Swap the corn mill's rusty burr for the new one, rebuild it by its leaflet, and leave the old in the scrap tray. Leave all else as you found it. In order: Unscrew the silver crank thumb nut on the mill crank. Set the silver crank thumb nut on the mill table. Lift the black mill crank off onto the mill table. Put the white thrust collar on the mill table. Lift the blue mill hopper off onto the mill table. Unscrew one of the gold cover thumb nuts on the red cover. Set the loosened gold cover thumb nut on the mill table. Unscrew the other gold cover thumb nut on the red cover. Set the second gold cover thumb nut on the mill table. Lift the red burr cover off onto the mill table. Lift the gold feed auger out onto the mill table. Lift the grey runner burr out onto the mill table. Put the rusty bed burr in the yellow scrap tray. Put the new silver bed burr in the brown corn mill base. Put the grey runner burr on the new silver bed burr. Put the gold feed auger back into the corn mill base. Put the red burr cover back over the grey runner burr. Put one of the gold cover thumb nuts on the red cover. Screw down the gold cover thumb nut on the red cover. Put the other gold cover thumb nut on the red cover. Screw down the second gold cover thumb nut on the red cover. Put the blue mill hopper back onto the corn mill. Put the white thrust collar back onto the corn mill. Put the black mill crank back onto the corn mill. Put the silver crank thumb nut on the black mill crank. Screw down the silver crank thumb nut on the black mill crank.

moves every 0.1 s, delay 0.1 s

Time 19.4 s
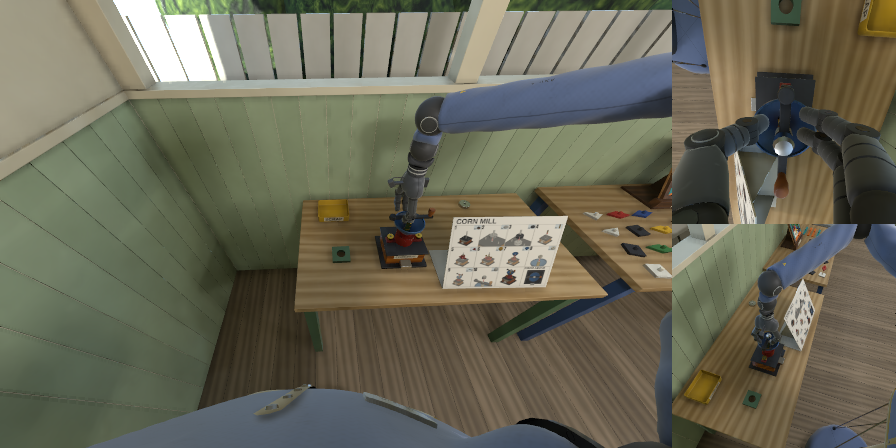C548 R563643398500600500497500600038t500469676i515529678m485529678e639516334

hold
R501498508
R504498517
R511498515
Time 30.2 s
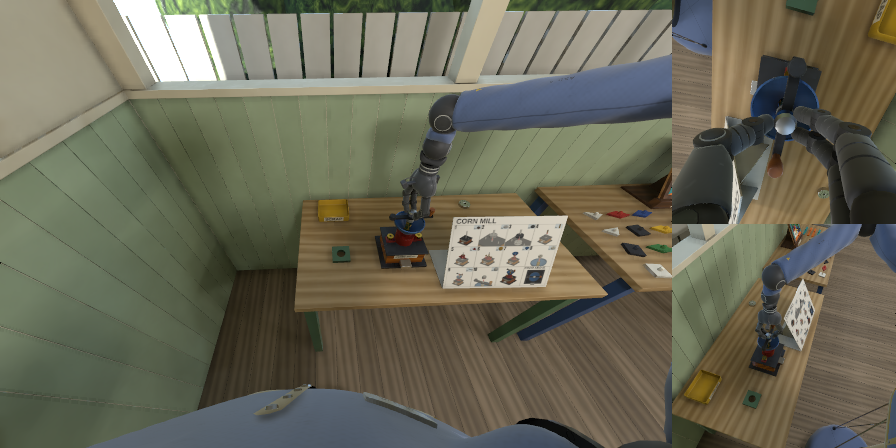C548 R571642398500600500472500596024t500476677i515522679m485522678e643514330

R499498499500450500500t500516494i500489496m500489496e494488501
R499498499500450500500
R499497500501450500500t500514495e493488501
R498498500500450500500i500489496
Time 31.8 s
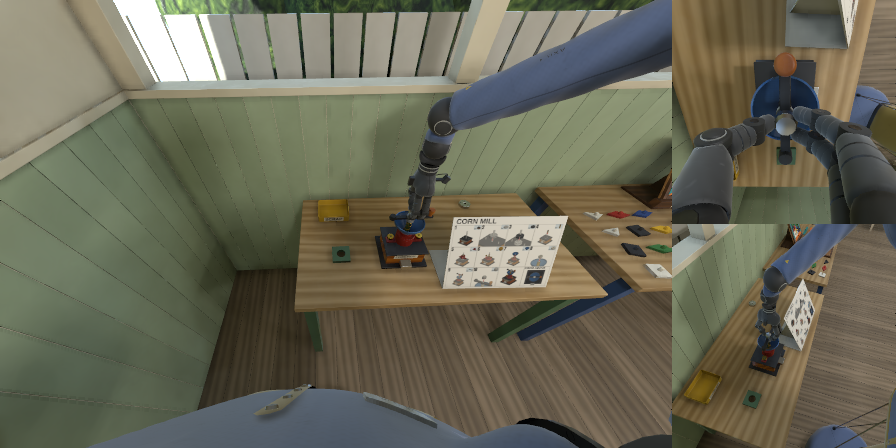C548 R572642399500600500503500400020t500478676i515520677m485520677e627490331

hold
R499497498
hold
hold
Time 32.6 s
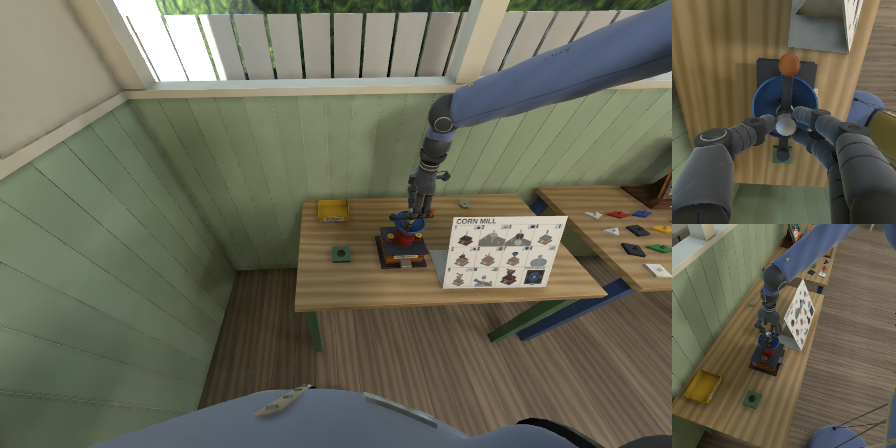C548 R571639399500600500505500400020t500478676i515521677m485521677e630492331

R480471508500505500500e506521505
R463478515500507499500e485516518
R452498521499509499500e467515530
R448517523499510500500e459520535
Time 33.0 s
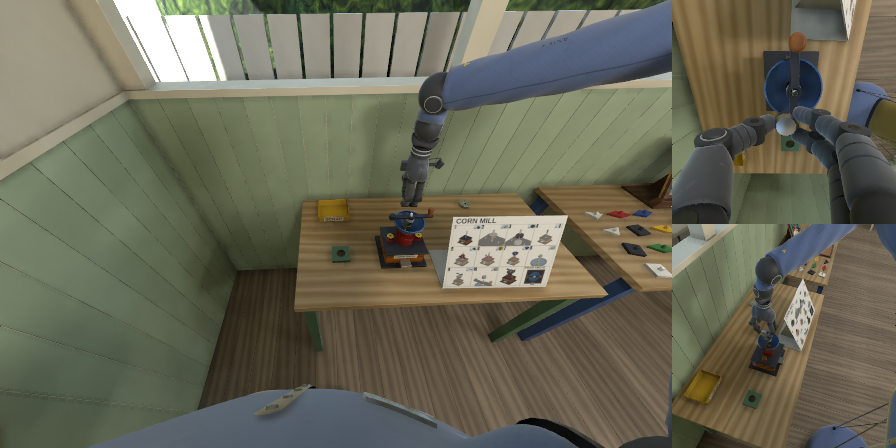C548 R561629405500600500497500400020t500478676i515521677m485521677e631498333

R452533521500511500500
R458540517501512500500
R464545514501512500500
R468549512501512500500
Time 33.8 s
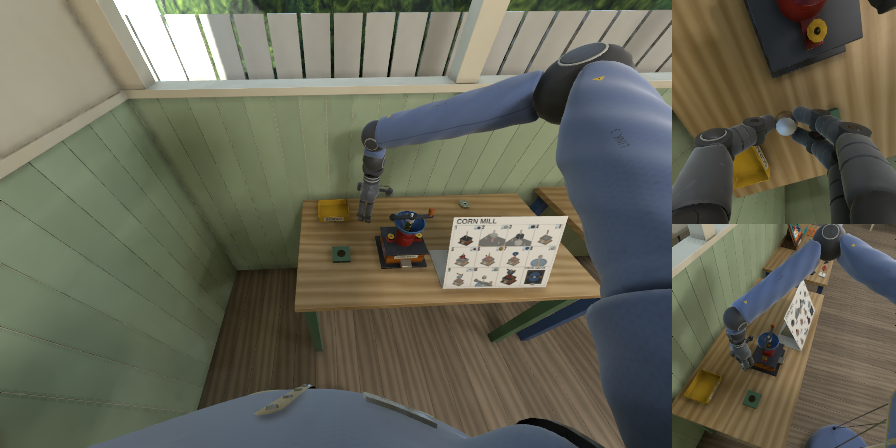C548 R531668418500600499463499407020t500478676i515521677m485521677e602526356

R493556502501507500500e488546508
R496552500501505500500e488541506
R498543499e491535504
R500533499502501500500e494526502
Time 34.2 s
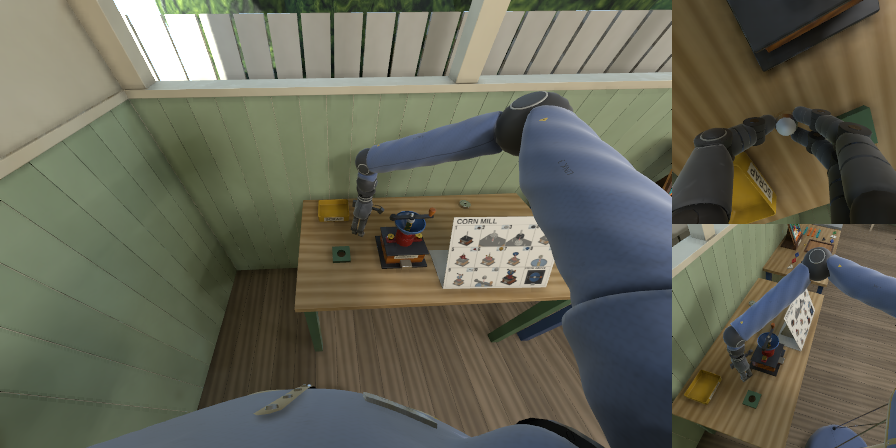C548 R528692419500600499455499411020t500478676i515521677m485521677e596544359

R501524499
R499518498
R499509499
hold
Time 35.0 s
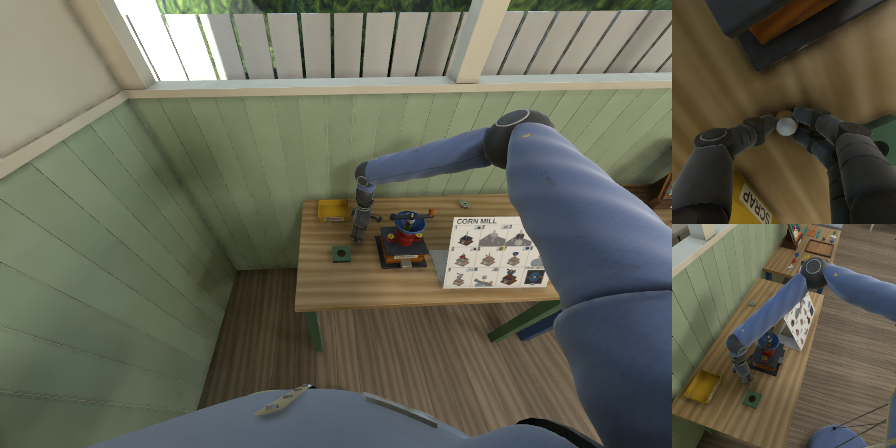C548 R529702420500600500454500411020t500478676i515521678m485521678e594553360

R499498499t500497500i500503500m500503500
R499492499t500497500i500504500m500504500
R499484499t500492500i500508500m500508500
R500481499t500492500i500507500m500508500
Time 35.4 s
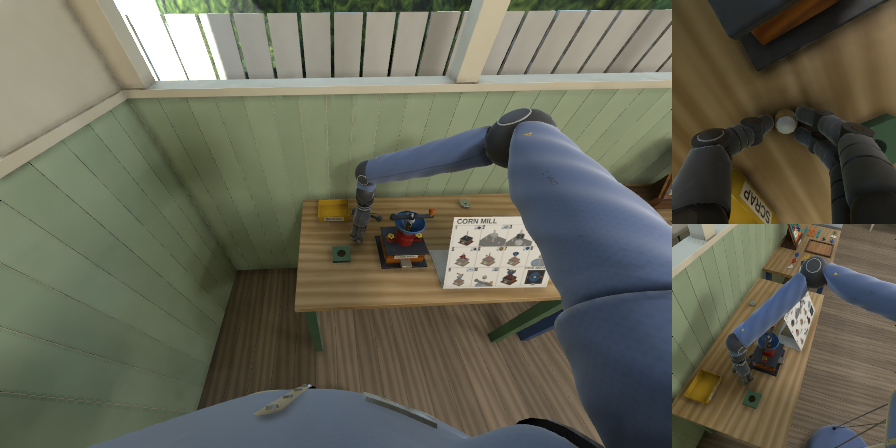C548 R529700419500600500454500411028t500474676i515525678m485525678e594552360

R500484499m500505500
R499491500
R499496499i500501500
hold
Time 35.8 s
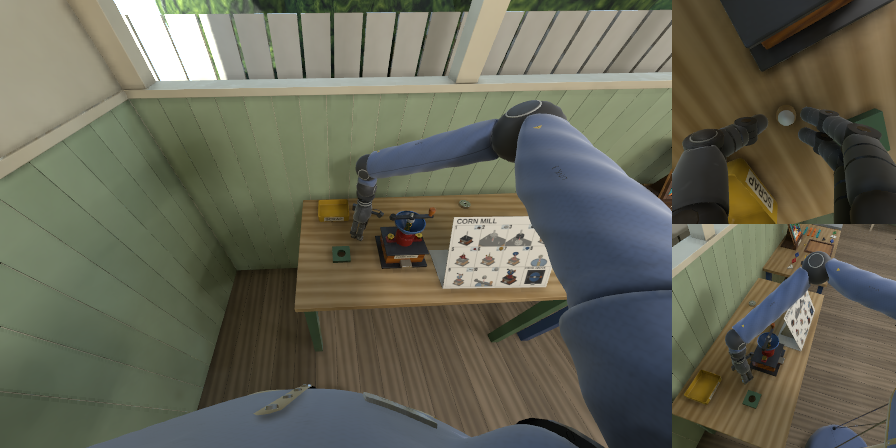C548 R528695420500600500454500411041t500467676i515531678m485531678e596548360

hold
R500487499
R500473499500499500500t500503500i500498500m500498500
R500459499500497500500t500499500i500500501m500500501e504472498
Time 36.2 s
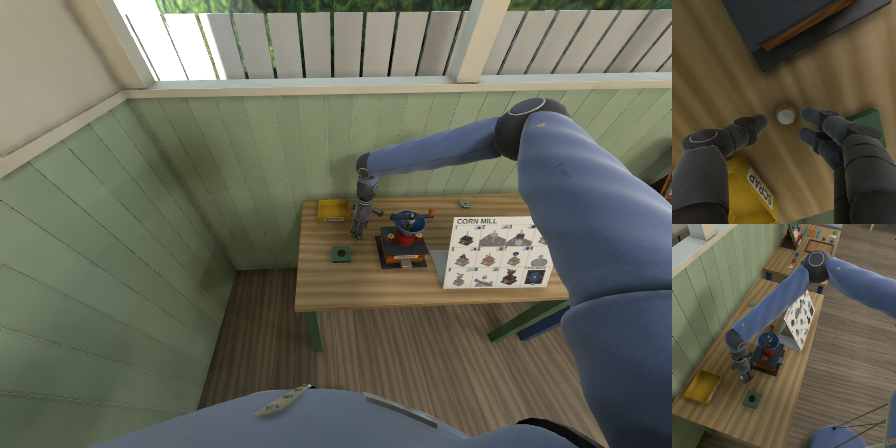C548 R529693419500600500454500411041t500467676i515531678m485531678e596547359

R501451498500494500500t500503500i500497500m500497500
R504444497499492500500t500500501i500501500m500501500
R508443495499491500500i500500499m500500499
R512443494499490499500t500499500i500501500m500501500e514460489
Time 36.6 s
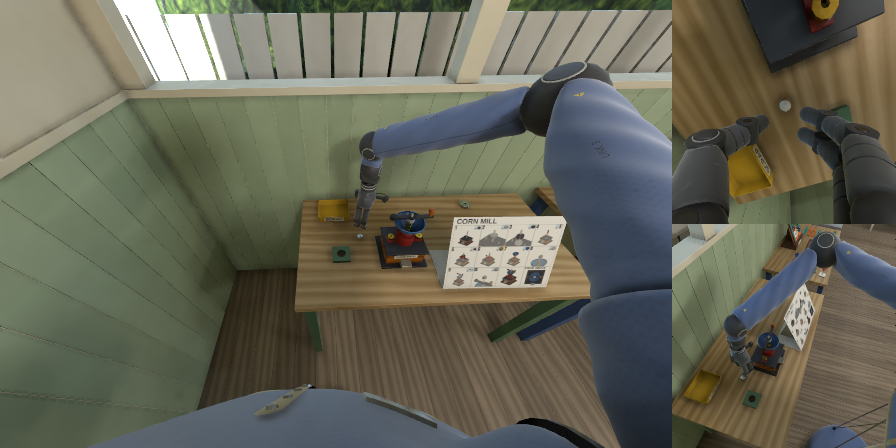C548 R531670418500600500463500407038t500469677i515530678m485530678e601533357

R516444492499489499500e514459487
R521447490499489500500e519462484
R526450487499489500500
R533455484499489499500
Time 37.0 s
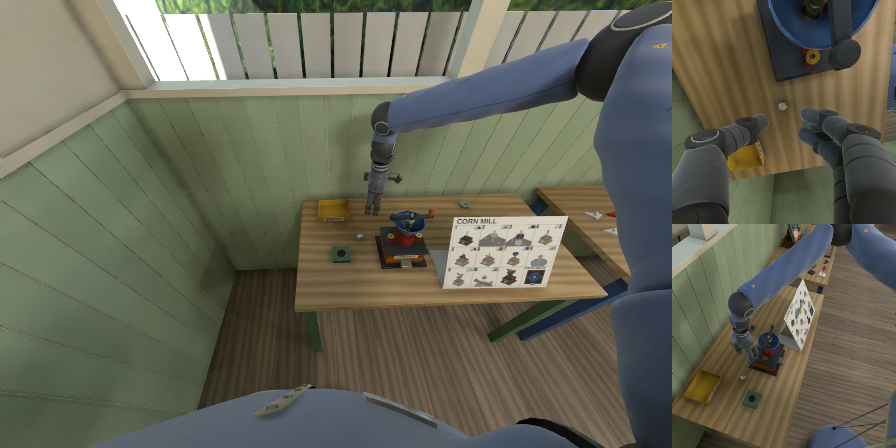C548 R539648415500600501478501402040t500468677i515531678m485531678e609515351

R538461481499488499500
R543470479499489500500e536478472
R547481477499490500500e537484471
R546495477499492500500e542504474
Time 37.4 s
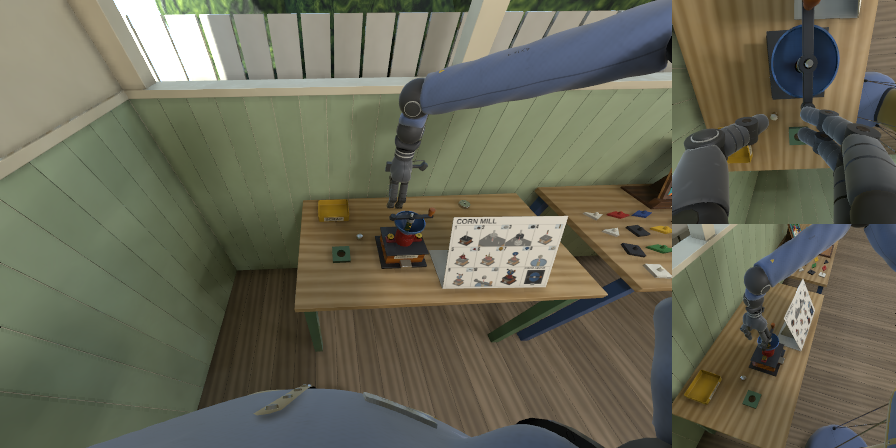C548 R556633407500600501495501400040t500468677i515531678m485531678e624502339

R541507479499493499500e540520480
R528516486500495499500
R514518492500497499500
R504510496
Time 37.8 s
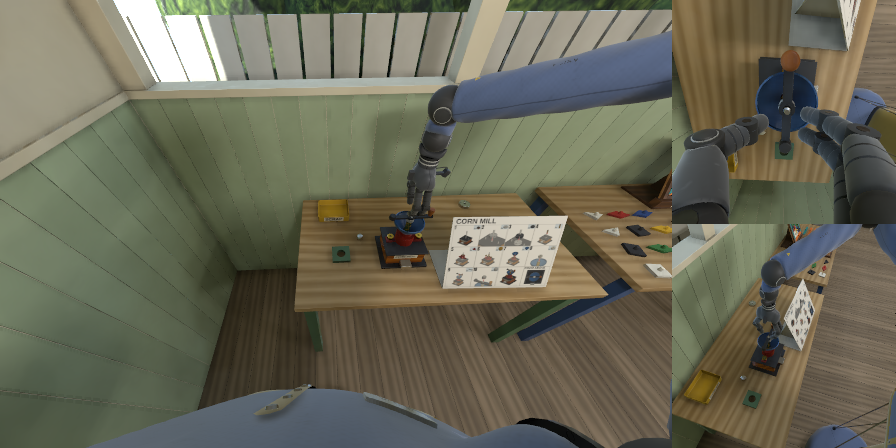C548 R570637400499600501504501400040t500468677i515531678m485531678e639505330

hold
hold
hold
hold
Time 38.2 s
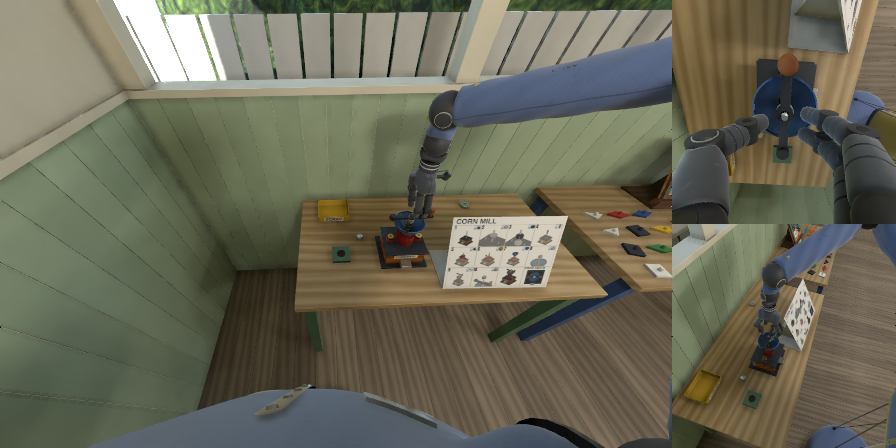C548 R571639399500600500504500400040t500468677i515531678m485531678e640507330

R499499500
hold
R498499500
hold
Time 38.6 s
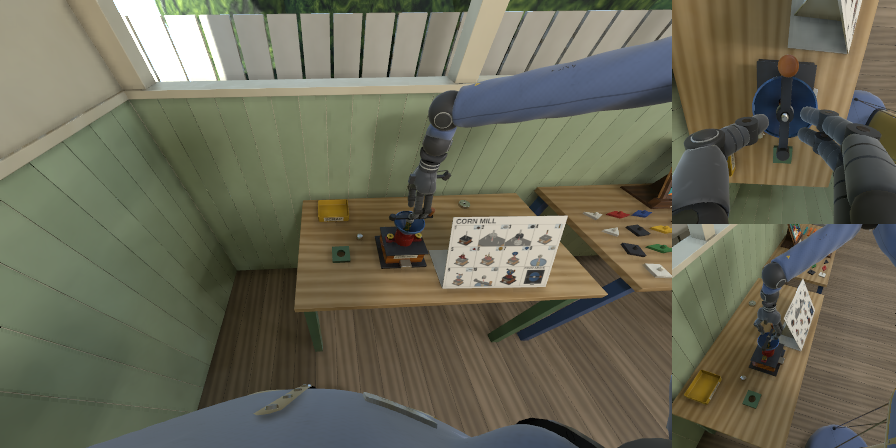C548 R571639399500600500504500400040t500468677i515531678m485531678e640507330

hold
hold
R499506500t500505500i500495500m500495500
R499514500
R499516499t500505500i500495500m500495500
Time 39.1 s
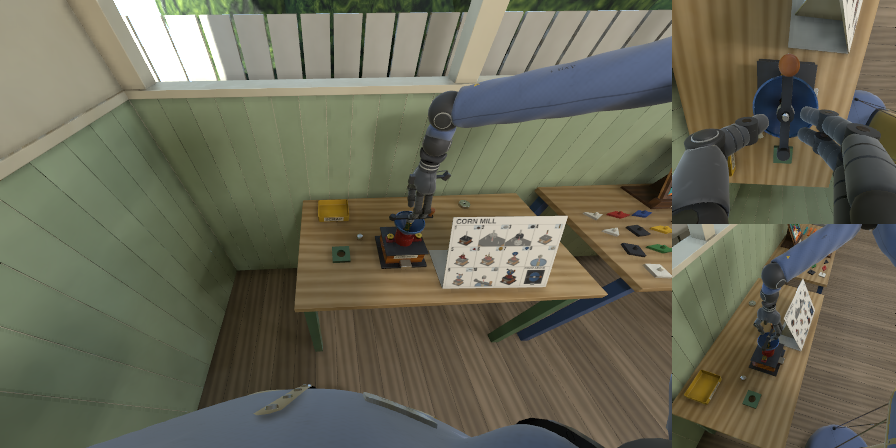C548 R571640400500600500504500400038t500469677i515530678m485530678e640508330

R499512499500500500500t500505500i500495500m500495500
R499508499t500505500i500495500m500495500
R498505499t500505500i500495500m500495500
Rt500505500i500495500m500495500
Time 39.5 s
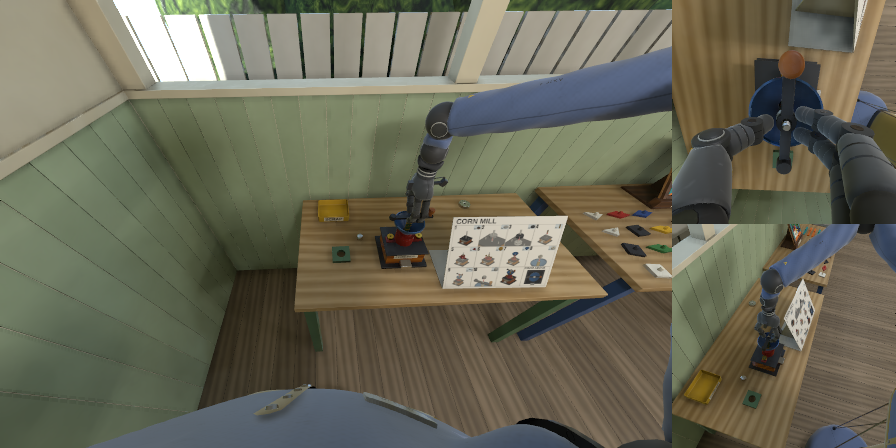C548 R572647399500600500504500400025t500476677i515523678m485523678e639512332

Rt500505500i500495500m500495500
R499498499t500504499i500497499m500497499
Rt500512495i500490496m500490496
R499499499t500521490i500484493m500484493
Rt500523489i500482493m500482493
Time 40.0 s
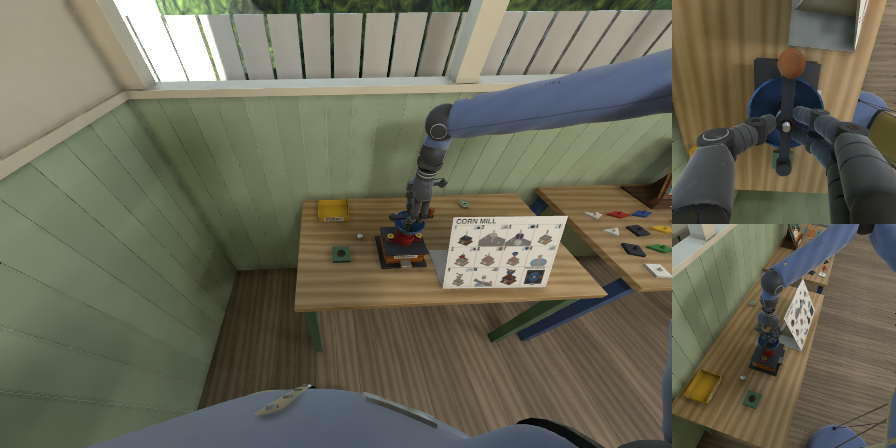C548 R571647400500600500504500400018t500479677i515520678m485520678e640512332

R499498498t500523490i500481493m500481493
hold
hold
Ri500482493
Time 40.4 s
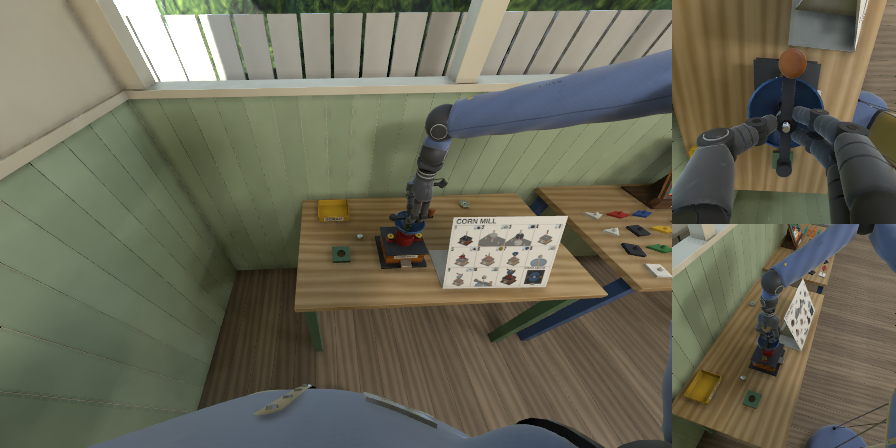C548 R571647399500600500504500400016t500481676i515519678m485519678e640512332

R499495499
R499485499
R499473499500499500500
R499463500500497500500e500480493
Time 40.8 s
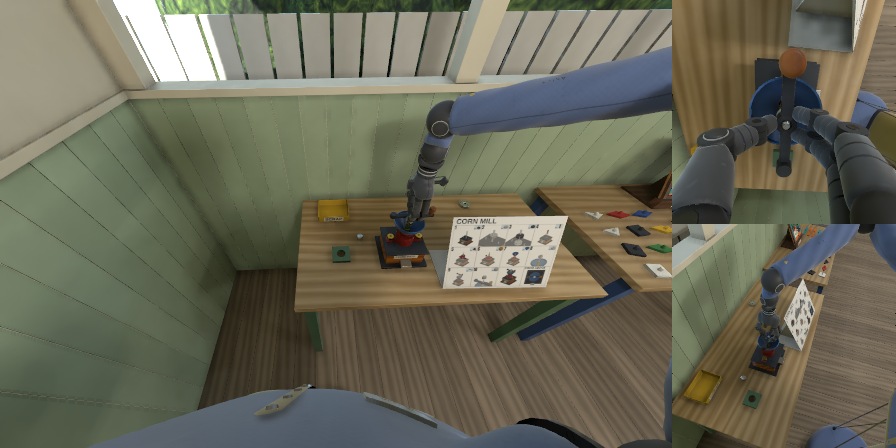C548 R571644399500600500505500400016t500481676i515519678m485519678e640511331

R501460505500492500500e497477493
R507470523499481501500e491485501
R513486540499471501500e483492510
R515505547499464501500e476501519
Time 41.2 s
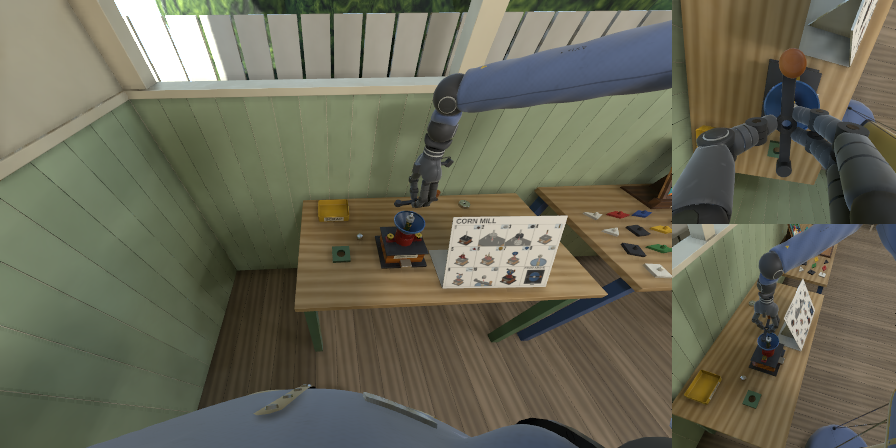C548 R573631404499600500519500402016t500481676i515519678m485519678e639502329

R515518544499461501500e474508522
R514524540499460502500e471511524
R513527537500460502500
R512530536500459501500
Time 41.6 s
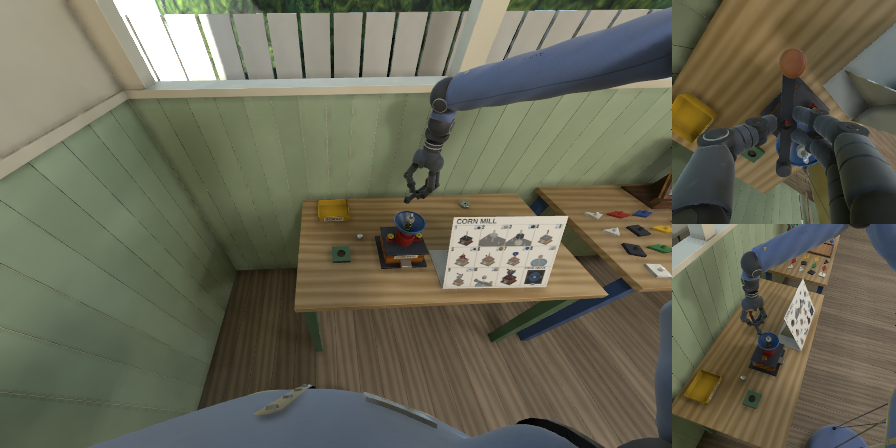C548 R580639425497600495574499433016t500481676i515519678m485519678e627503337

R512534535500459500500
R510539534499462500500e463541530
R510543531499465500500e470554527
R507546521500475500500e481558520
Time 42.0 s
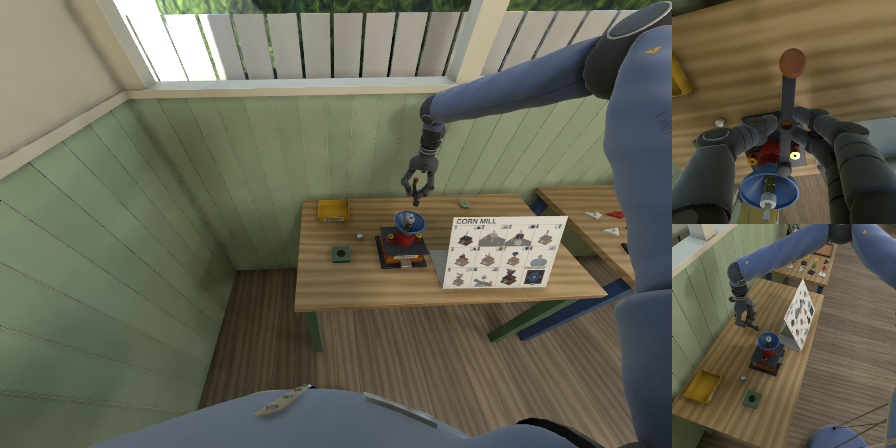C548 R585652439498600492598500479016t500481676i515519678m485519678e611514349

R504545510501486499500e493558512
R501544501501494499500e499558507
R500543498e497552506
R499543497
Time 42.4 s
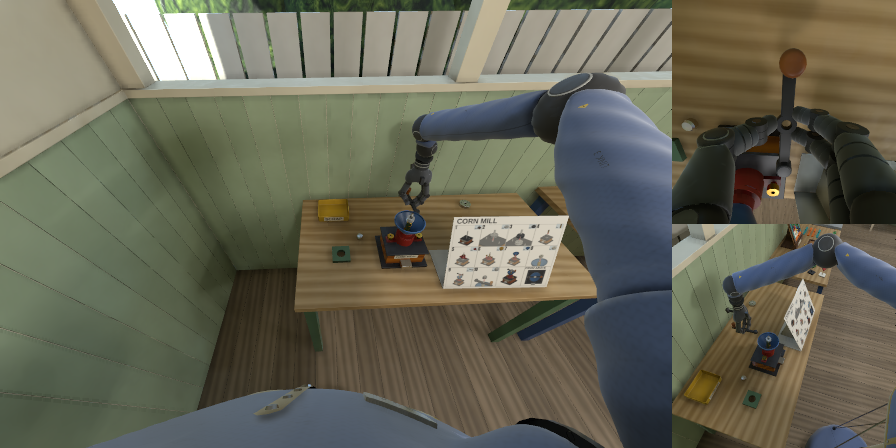C548 R588671445500600490600501504016t500481676i515519678m485519678e607536355

R498541498
R498537498
R498529498
R500522492501500500500
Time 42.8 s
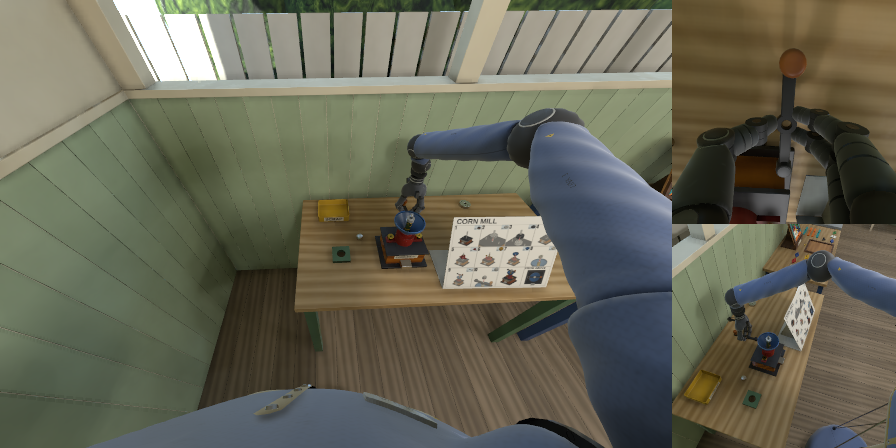C548 R588691445500600490600500504016t500481676i515519678m485519678e604551356

R500517486
R501512484
R499509486
R499507491
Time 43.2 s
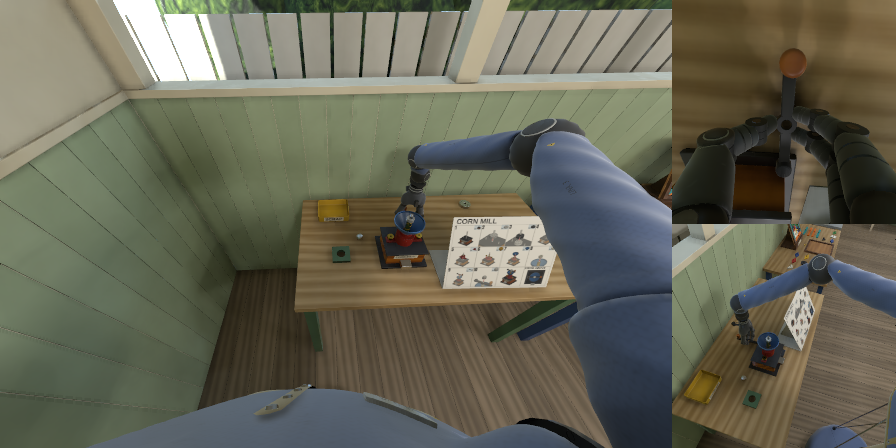C548 R588699440500600491600500505016t500481676i515519678m485519678e607555355

R499505495
R499502498
hold
hold
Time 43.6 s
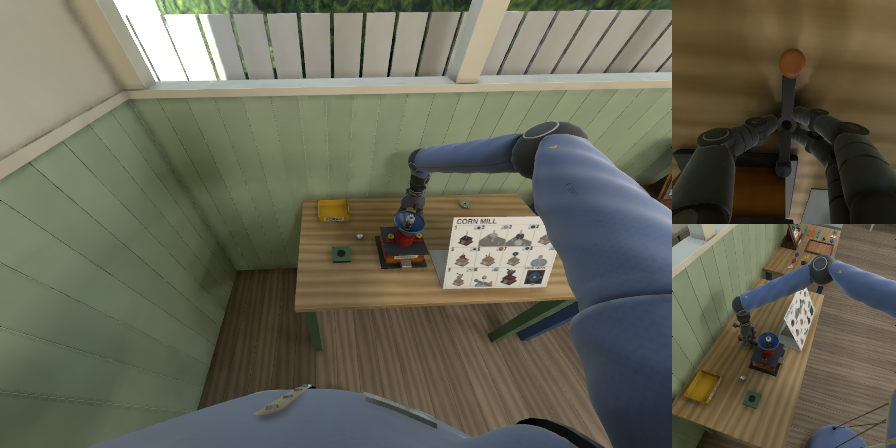C548 R588701439500600491600500505016t500481676i515519678m485519678e609556355

Rt500514495i500489496m500488496
R499500498t500502499i500498499m500498499
R499499498t500499500i500501500m500501500
R499497498t500498500i500503500m500503500
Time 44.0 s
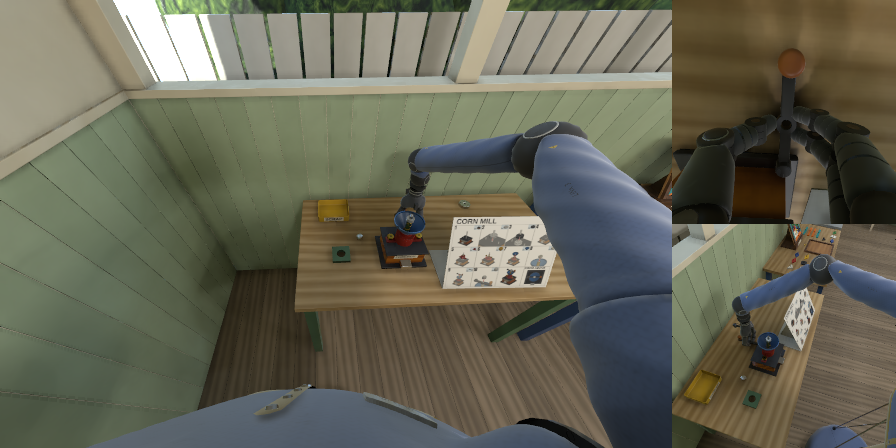C548 R588701439500600491600500505018t500479677i515520678m485520678e609556355

R499486498t500497500i500504500m500503500
R499472499t500494500i500506500m500506500
R499459499500503500500t500490500i500510500m500509500
R498454496500507500500t500492500i500507500
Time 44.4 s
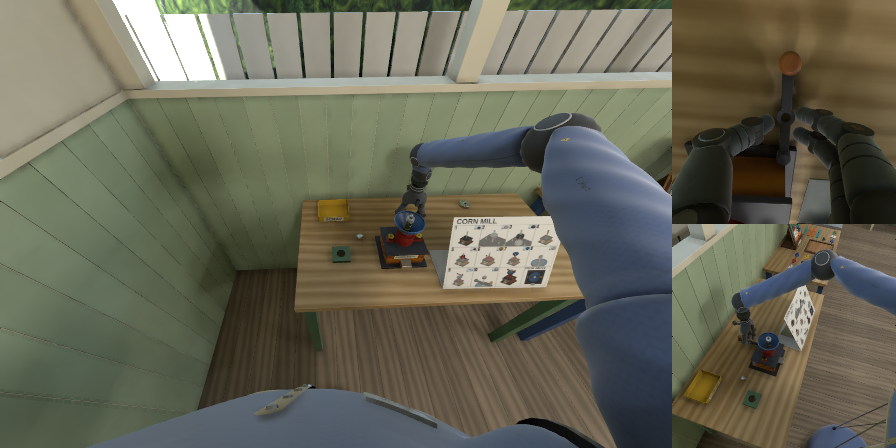C548 R588694438500600492600500504028t500474677i515525678m485525678e611552354

R498447493501515500500
R496442489501523500500
R494441484500529500500
R491443479500532500500
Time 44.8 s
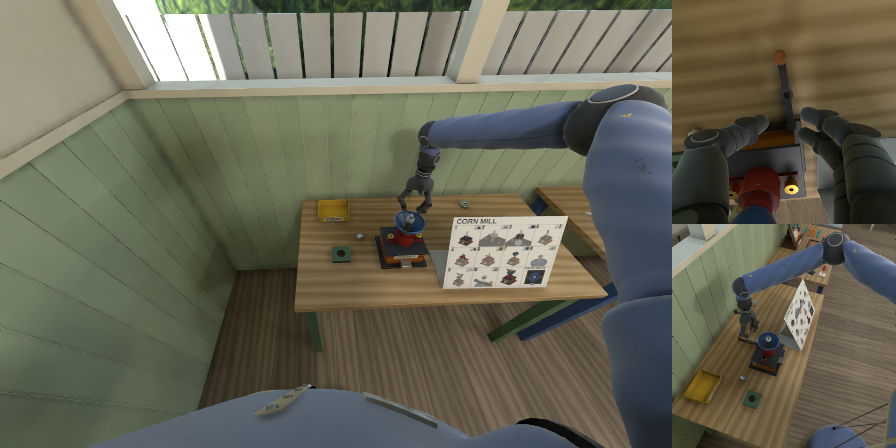C548 R587671435498600494598500478040t500468677i515531678m485531678e621539349

R489444475501536499500
R487446471501538499500
R485449467500538499500e524482480
R484452464500538499500
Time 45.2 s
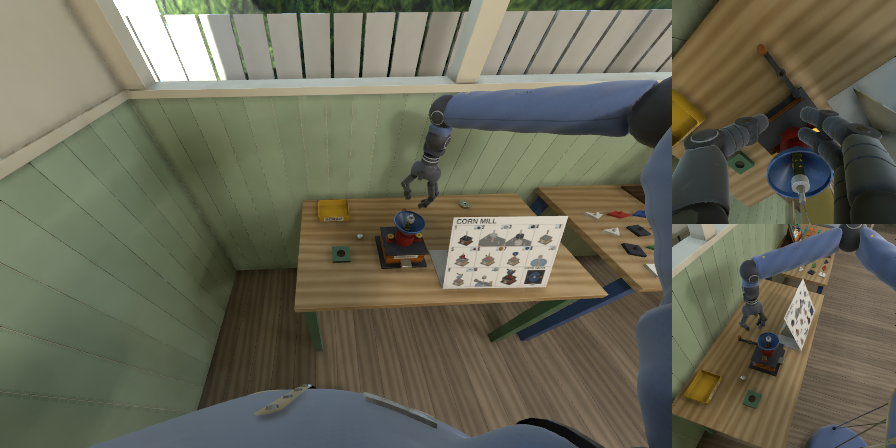C548 R582648424497600498573501431040t500468677i515531678m485531678e635529339

R482457459499537499500
R481466456499535499500e515488485
R481491458499530499500e506484491
R483514464499524499500e499484497
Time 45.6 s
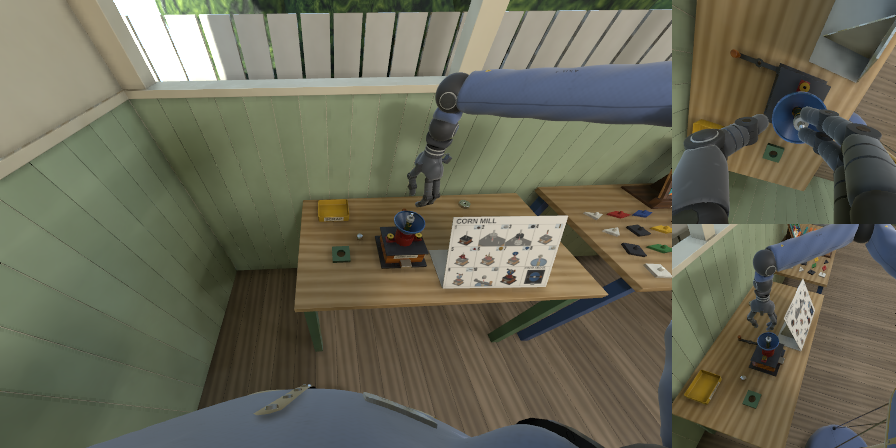C548 R575632407499600501527502404040t500468677i515531678m485531678e645521330

R489526477498517499500e496498503
R495524490499511500500e497510505
R498515497499505500500
R499504498
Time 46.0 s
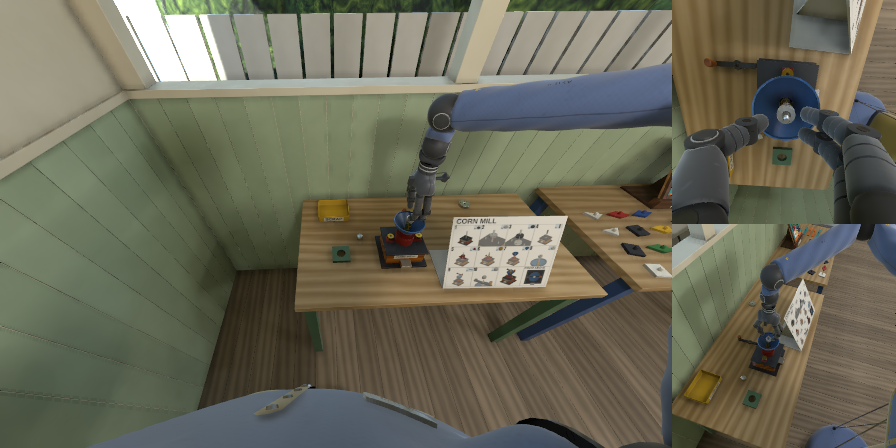C548 R572642399500600500505500400040t500468677i515531678m485531678e644519330

hold
hold
hold
hold
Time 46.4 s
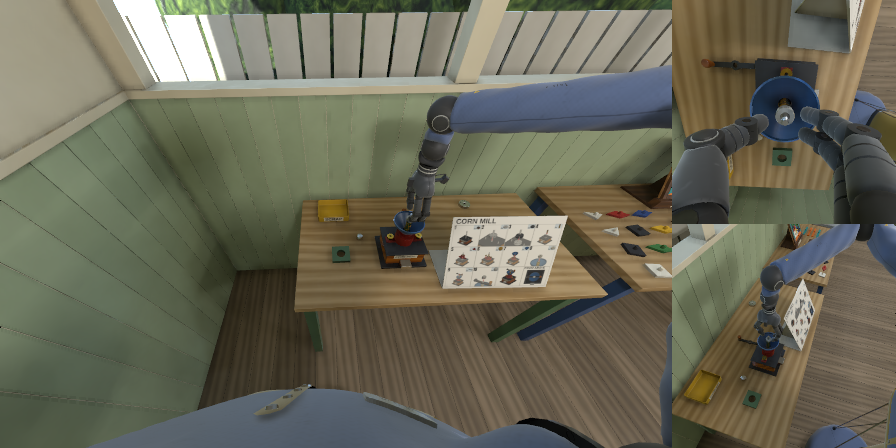C548 R571643399500600500505500400040t500468677i515531678m485531678e644520331

R499506500t500505500i500495500m500495500
R499513500
R499515500t500505500m500495500
R499512499t500505500i500495500m500495500
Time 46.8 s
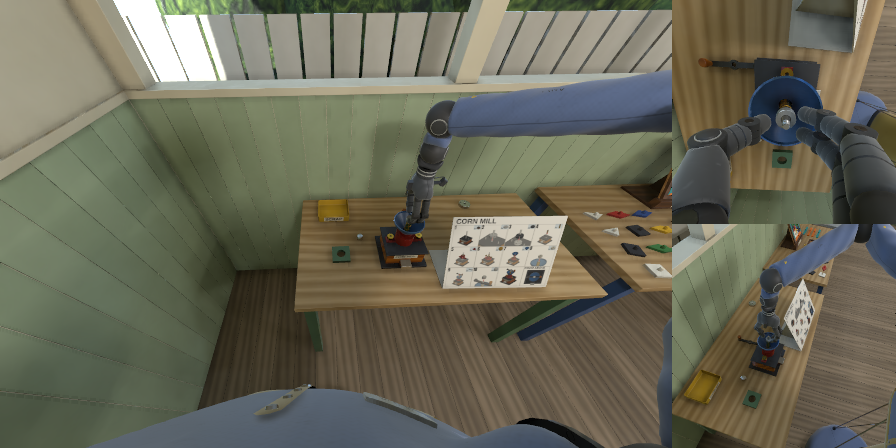C548 R571646400500600500505500400034t500471677i515527678m485528678e644521331

R499508498t500505500m500495500
R499504499t500505500i500496500m500495500
Rt500505500i500495500m500495500
Rt500501500m500499500
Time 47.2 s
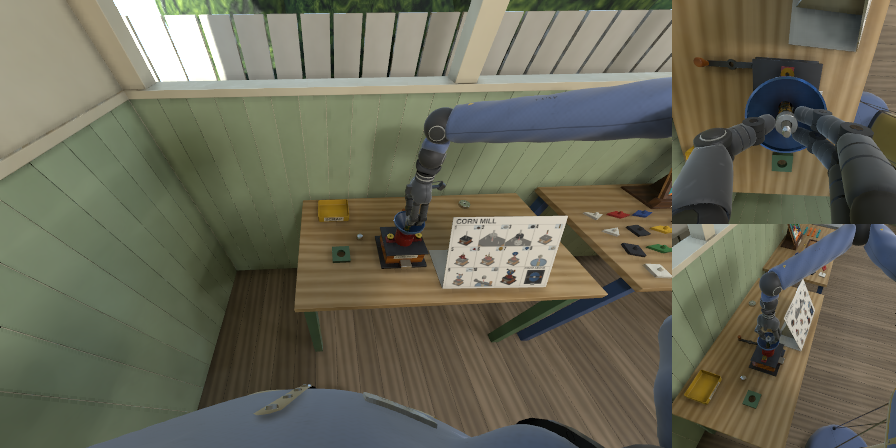C548 R571650400500600500505500400022t500477677i515523678m485522678e644524332

Rt500503499i500498499m500498499
Rt500507497i500496498m500494498
Rt500509497i500495498
Rm500494498
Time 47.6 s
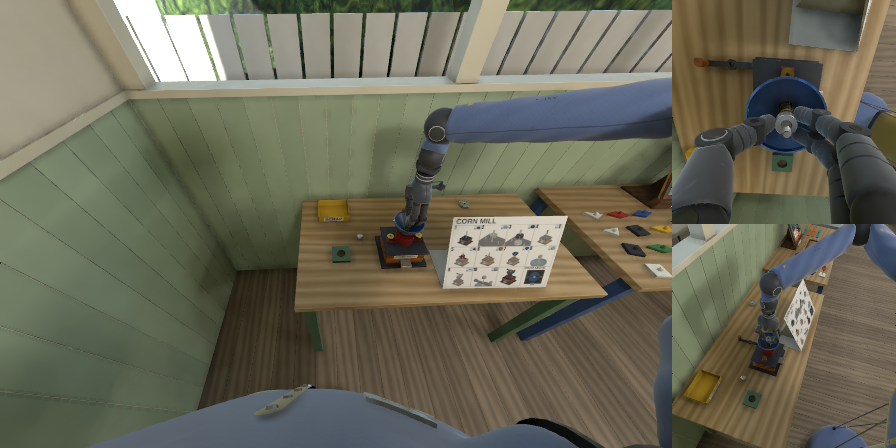C548 R571650400500600500505500400020t500478676i515521678m485521678e644524332

R499496499i500494498m500493498
R499486499t500508497
R499473499
R499461499500499500500e501480494
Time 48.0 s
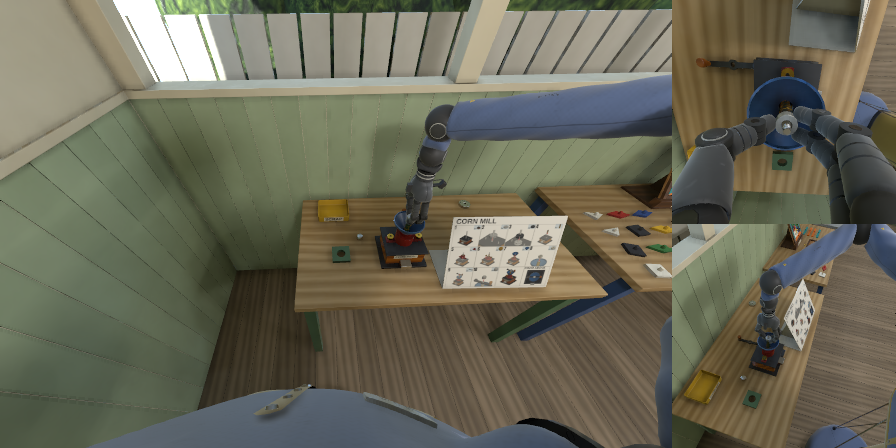C548 R571647399500600500505500400020t500479676i515521678m485521678e644523331

R500457503500495501500t500509497i500493498m500492498e499476494
R506470518500485501500m500492497
R513491533499475501500t500510496i500492497m500491497
R516514539499467501500t500511496
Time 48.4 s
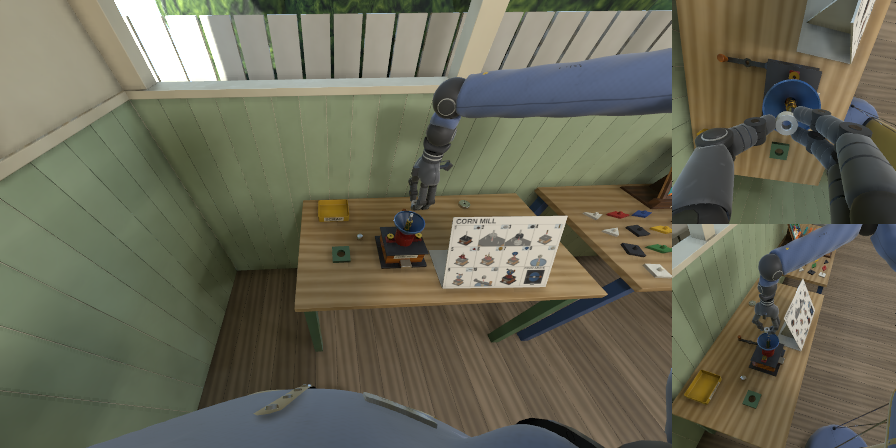C548 R574633405499600500520500402019t500479676i515521678m485521678e644514330

R515529538499463501500
R514536534500461502500e478515521
R512536531500460502500e474513522
R512538528500459501500
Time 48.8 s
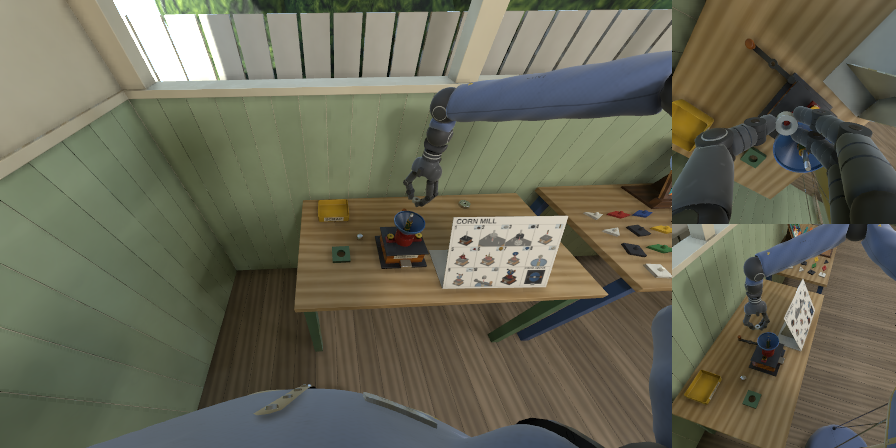C548 R580646421497600496569499428019t500479676i515521677m485521678e635517336

R511540528500459501500
R510544528500461501500
R510548526500463500500
R508549520500471499500e470542521
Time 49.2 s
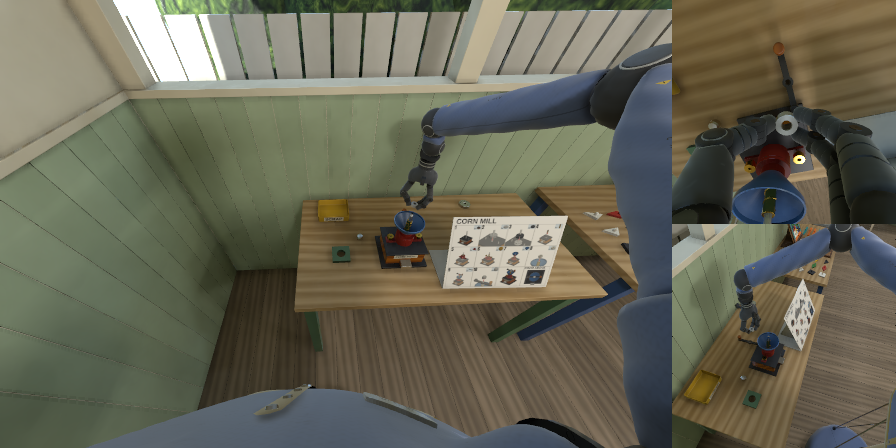C548 R585662432497600492596501472019t500479676i515521677m485521678e621525347

R504547513500480499500e481552515
R502546504501489500500e488550509
R500543499e491540506
R499537498e491533504
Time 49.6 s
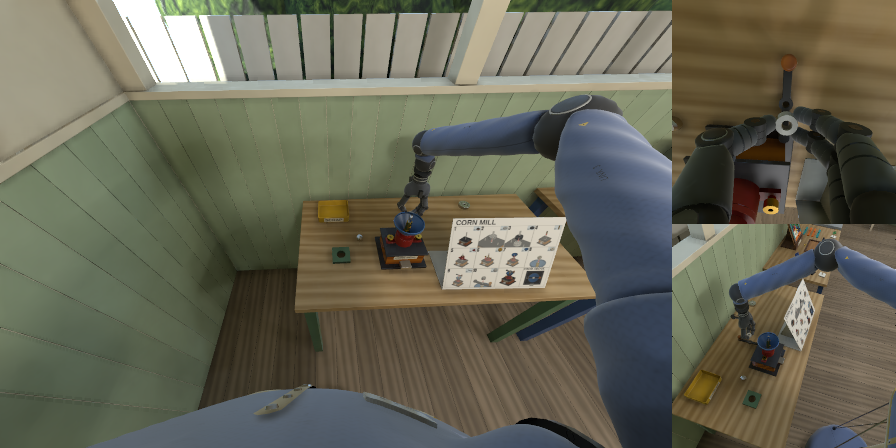C548 R588687439500600490600501505019t500479676i515521677m485521678e612545353

R498533497e491530504
R498524499e491523503
R498517499e492519503
R499509499
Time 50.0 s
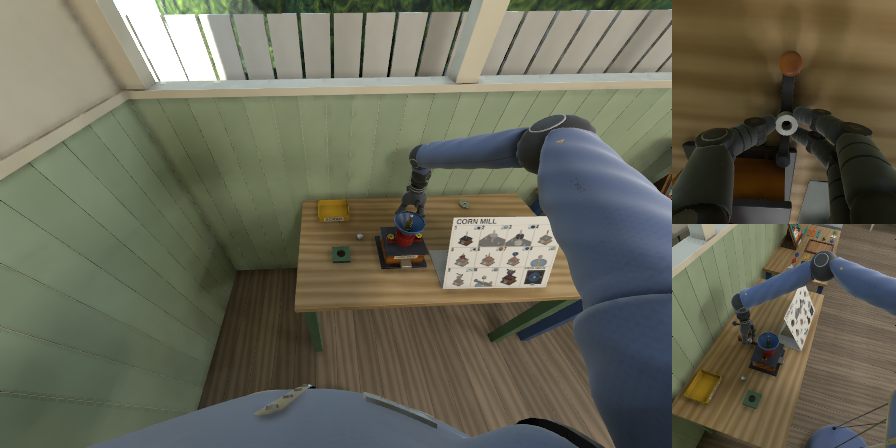C548 R588698439500600491600501505019t500479676i515521677m485521678e609553354

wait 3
R499501498t500506498i500496499m500495499
R499500498t500501500i500499500m500499500
Rt500499500i500501500m500501500
R499497498t500497500i500503500m500503500
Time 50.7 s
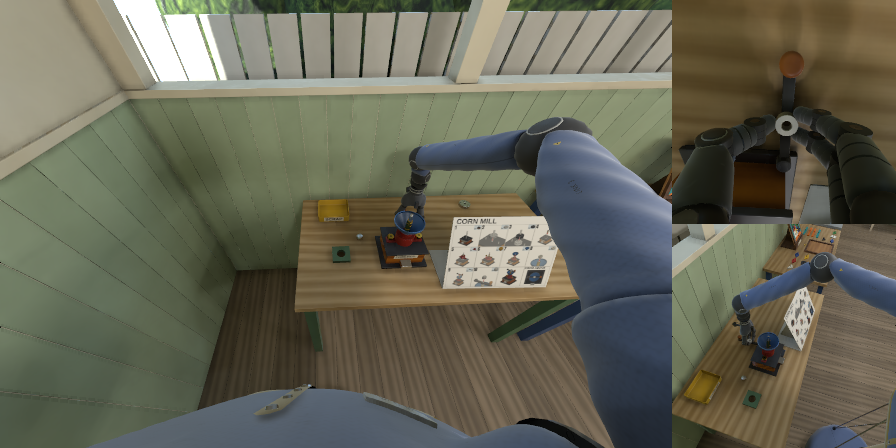C548 R588699439500600492600500505019t500479676i515521677m485521678e609554355

R499486498t500496500i500504500m500504500
R500472499t500492500i500507500m500508500
R500460499t500485500i500515500m500515500
R499455499t500479500i500522500m500521500
